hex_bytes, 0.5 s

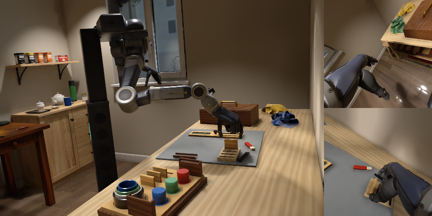R 266 344 1115, 8 98 19, 91 1 -41, 45, tips 15 6 125, 15 88 125, 6 44 74, -10 40 66, -21 39 59. L -77 167 1907, 0 100 0, -84 0 -54, 96, tips 15 12 123, 21 -106 124, 4 -106 125, -13 -107 122, -28 -104 102. Base. Camera 432, -2 18 98, 100 9 0

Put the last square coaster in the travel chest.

7C07FE905800800800A3C800851800800785800800800800800800800800800800800800800800800800000800800800800800800800800800800800800800800800800800800
